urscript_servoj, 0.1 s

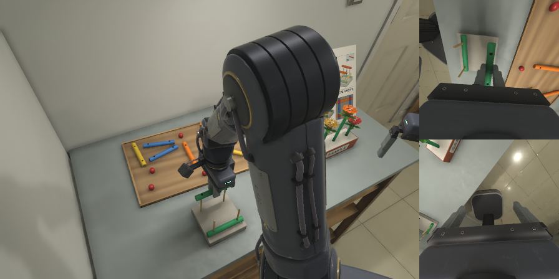R joints -39 30 -16 94 -11 66 30, 442 -58 1049, 0 0 -100, 0 -100 0, 110. L joints -4 8 -45 125 -16 37 106, 273 401 931, -1 0 -100, 72 70 -1, 15. Torso joints 538. Base. Camera -128 320 1557, 67 17 -72, 28 -96 4
servoj([-0.6761, 0.5292, -0.2741, 1.6321, -0.1976, 1.1532, 0.5223]) # right
rq_move(0) # right
servoj([-0.0759, 0.1414, -0.7876, 2.1876, -0.2812, 0.6494, 1.8548]) # left
rq_move(220) # left
set_torso([0.538])
set_base([0.000, 0.000, 0.0000])

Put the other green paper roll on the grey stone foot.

servoj([-0.6757, 0.5300, -0.2741, 1.6309, -0.1973, 1.1537, 0.5218]) # right
servoj([-0.0201, 0.2129, -0.7692, 2.1997, -0.2163, 0.5683, 1.7922]) # left
rq_move(228) # left
set_base([0.000, 0.000, 0.0001])
